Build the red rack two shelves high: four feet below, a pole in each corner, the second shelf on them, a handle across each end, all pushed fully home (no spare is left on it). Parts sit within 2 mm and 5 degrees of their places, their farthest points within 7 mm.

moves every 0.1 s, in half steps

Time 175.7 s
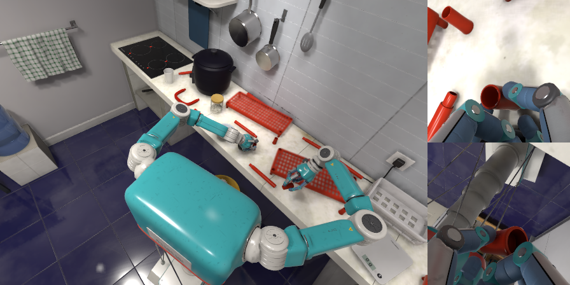C551 R599709367445581479535500406019t500487623i483500579m500520628r467500623e632666305 L575738445572565525535497407017t500514624i483500579m500483627r464500623e468679441

L510502479504500501500t500497498
L510502481503500503500t500496497r501500500
L509502484503500503500t500496498
L506502489t500495498
L502504491
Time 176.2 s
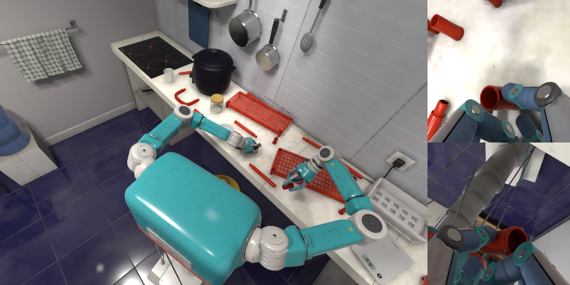C551 R599709367445581479535500406019t500487623i483500579m500520628r467500623e632666305 L577740441571566527536500407017t500513622i483500579m500482627r467500623e472681439

hold
L500498498
hold
hold
L500496500
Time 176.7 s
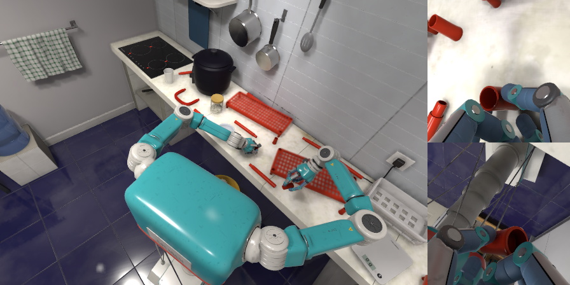C551 R599709367445581479535500406019t500487623i483500579m500520628r467500623e632666305 L577740440571566527536500407017t500512622i483500579m500482627r467500623e472681439

L500496502502500500500
hold
hold
L498500498
L498504498
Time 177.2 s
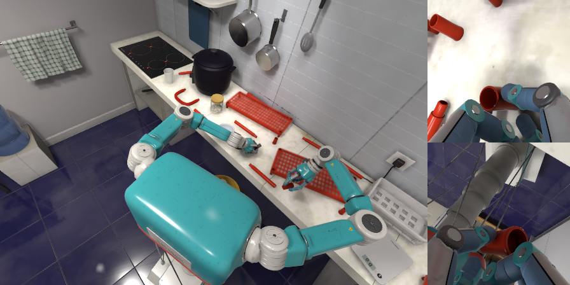C551 R599709367445581479535500406019t500487623i483500579m500520628r467500623e632666305 L577740441571565527536500407017t500512622i483500579m500482627r467500623e472681439

hold
L500500498498500500500
hold
hold
Lt500505499m500496500
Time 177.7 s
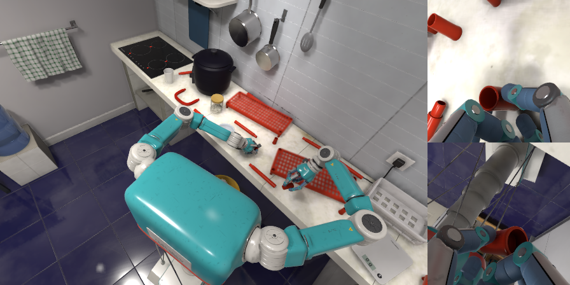C551 R599709367445581479535500406019t500487623i483500579m500520628r467500623e632666305 L578741441571566527536500407017t500512622i483500579m500482627r467500623e472682439

hold
Lt500505499
Lt500506499m500496500
Lt500508500m500496499
Lt500510501
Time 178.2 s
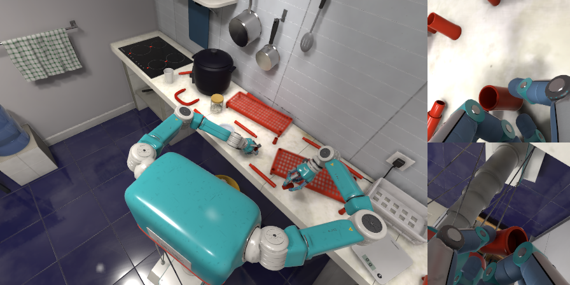C551 R599709367445581479535500406019t500487623i483500579m500520628r467500623e632666305 L578741441571566527536500407032t500522621i483500579m500477626r467500623e472682439

Lt500511502m500496499
Lt500511501m500496499
Lt500508501m500496499
Lm500496499
Lm500496499
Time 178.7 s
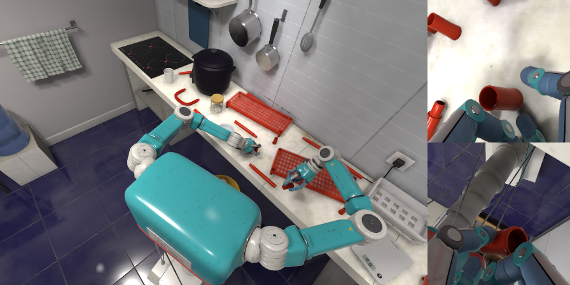C551 R599709367445581479535500406019t500487623i483500579m500520628r467500623e632666305 L578741441571566527536500407050t500535623i483500579m500472625r467500623e472682439

Lm500496499
R502500498 Lm500496499
R517506492498506502500 Lm500496499
R535514484499514506500 Lm500496499
R556524476500524508500 L500496498
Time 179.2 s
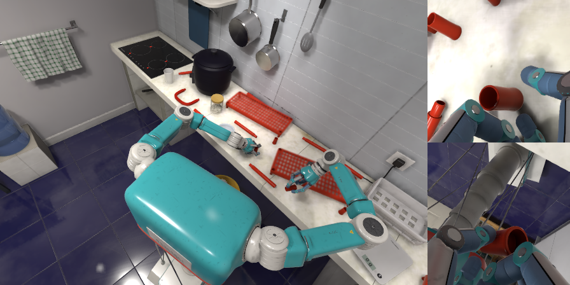C551 R605712365441579483528501404019t500487623i483500579m500520628r467500623e632667302 L578741441571566527536500407055t500535623i483500579m500466623r467500623e472682439

R571530470498530509500
R581534466498532509500
R586536463500534508500
R587538459499536506500
R588538455498536502500
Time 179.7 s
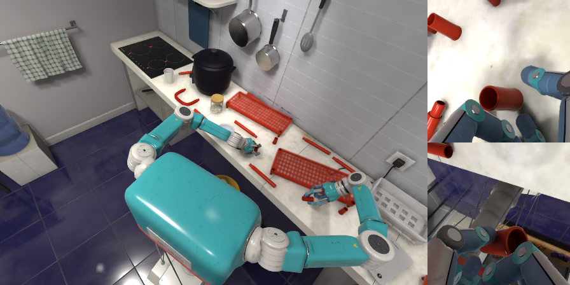C551 R628722355433574503496500400019t500487623i483500579m500520628r467500623e633671290 L578741441571566527536500407057t500535623i483500579m500465623r467500623e472682439

R588536453498534500500
R586536451500534498500
R581536450499534494500
R575536451498532492500
R565540458499528494500
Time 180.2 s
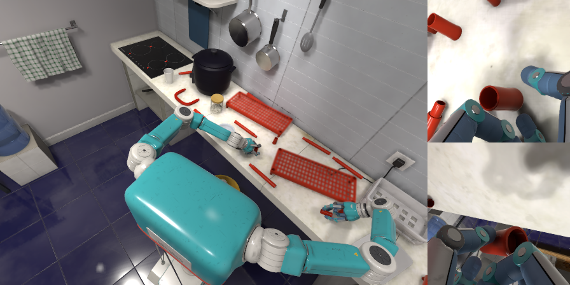C551 R651733343439576523465500406019t500487623i483500579m500519628r467500623e633675281 L578741441571566527536500407057t500535623i483500579m500465623r467500623e472682439

R552542464499522494500
R532536477499512496500
R516528488
R505516495
hold
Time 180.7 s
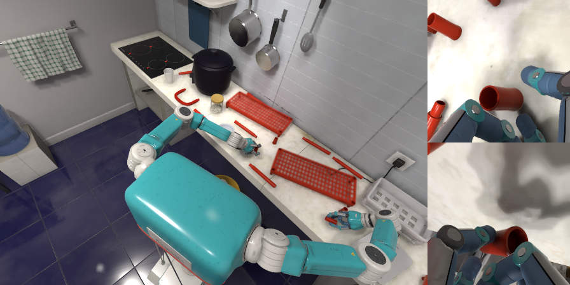C551 R658741339442577527458500409019t500487623i483500579m500519628r467500623e632679282 L578741441571566527536500407057t500535623i483500579m500465623r467500623e472682439

hold
hold
R500502500
R500508500
R498516498500500498500
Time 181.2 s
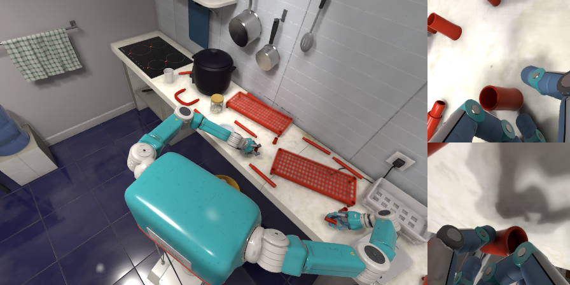C551 R658743339443577527458500409019t500487623i483500579m500519628r467500623e632680282 L578741441571566527536500407057t500535623i483500579m500465623r467500623e472682439

R498520498
R498516498
R500510498
R500504498
hold
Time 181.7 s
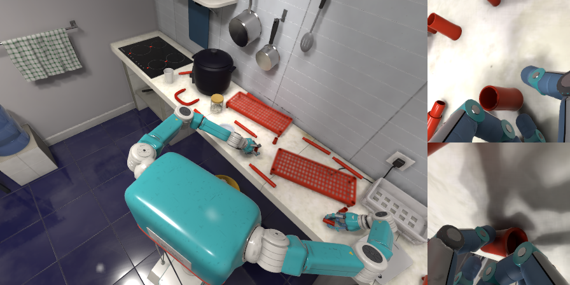C551 R658747339443578527458500409019t500487623i483500579m500519628r467500623e632682283 L578741441571566527536500407057t500535623i483500579m500465623r467500623e472682439

hold
Rt500495499m500505500
Rm500504500
Rt500494499
Rt500494499m500504500
Rt500492500m500504499
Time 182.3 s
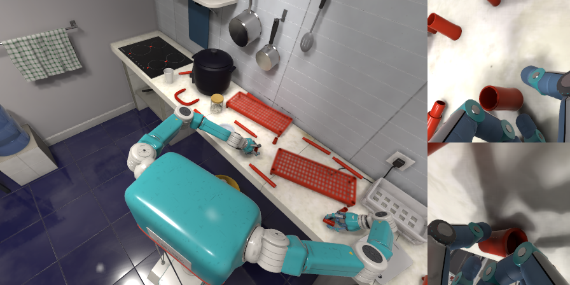C551 R658747339443578527458500409029t500481621i483500579m500523628r467500623e632682283 L578741441571566527536500407057t500535623i483500579m500465623r467500623e472682439

Rt500490501
Rt500489502m500504499
Rt500488501m500504499
Rt500490501m500504499
Rm500504499
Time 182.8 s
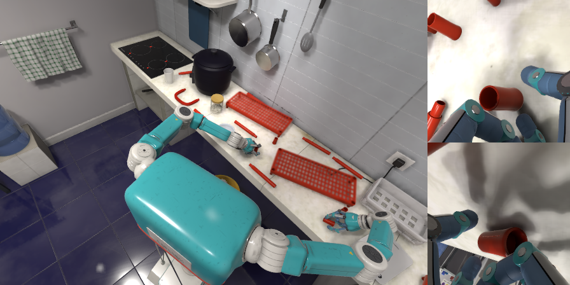C551 R658747339443578527458500409050t500465623i483500579m500529626r467500623e632682283 L578741441571566527536500407057t500535623i483500579m500465623r467500623e472682439

Rm500504499
Rm500504499
Rm500504499
R500486498m500504499
R500472498m500504499
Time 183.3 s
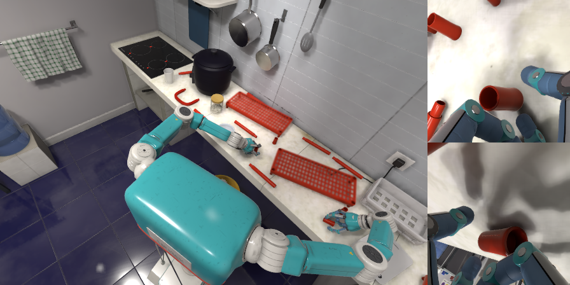C551 R658746339443578527458500409058t500462623i483500579m500534625r467500623e632682283 L578741441571566527536500407057t500535623i483500579m500465623r467500623e472682439

R500458500m500504499
R498448500m500504499
R498452498m500505499
R500464498
R500480498m500503500
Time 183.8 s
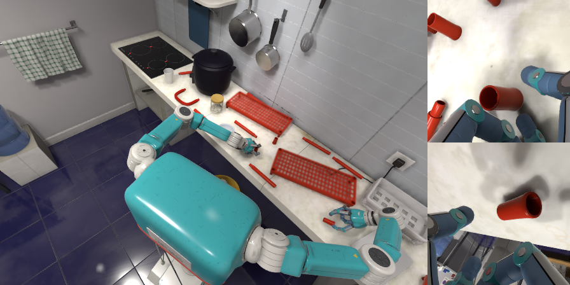C551 R657736339443578527458501409063t500462623i483500579m500539623r467500623e632676280 L578741441571566527536500407057t500535623i483500579m500465623r467500623e472682439

hold
hold
hold
Rt500503500i503500507m500494500r505500500
R500496500
Ri503500507
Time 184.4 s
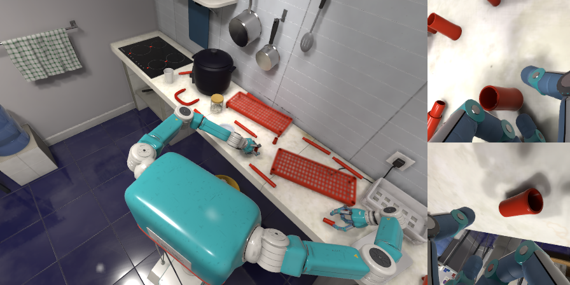C551 R658734339443578527458500409060t500464623i485500583m500538623r470500623e632676280 L578741441571566527536500407057t500535623i483500579m500465623r467500623e472682439

Ri503500507
R498498498i503500507
Ri504500507
Ri504500507
Ri504500506
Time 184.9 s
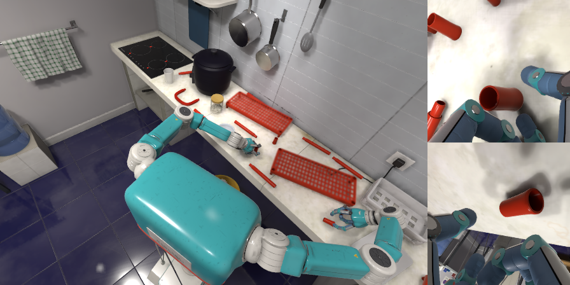C551 R658734339443578527458500409057t500465623i489500593m500535623r472500623e632675280 L578741441571566527536500407057t500535623i483500579m500465623r467500623e472682439

Ri504500506
Ri505500506
Ri505500506
Ri505500506
Ri496500500r504500501
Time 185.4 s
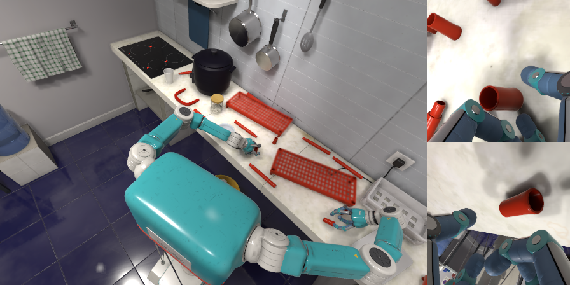C551 R658734339443578527458500409057t500465623i495500602m500535623r472500623e632675280 L578741441571566527536500407057t500535623i483500579m500465623r467500623e472682439

Ri503500504
Ri506500506r508500498
Ri506500506r508500497
Ri506500505r508500497
Ri506500505r508500497
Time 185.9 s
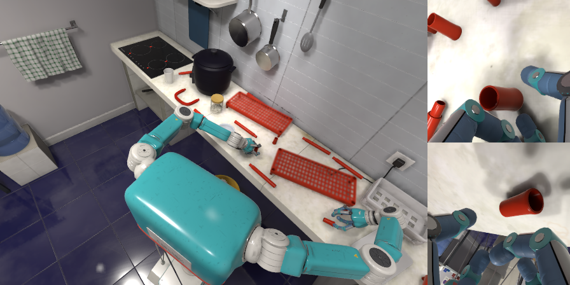C551 R658734339443578527458500409057t500465623i500500608m500535623r481500622e632675280 L578741441571566527536500407057t500535623i483500579m500465623r467500623e472682439

Ri507500505r508500497
Ri507500505r508500496
Ri507500505r508500496
Ri507500505r508500496
Ri507500504r507500496
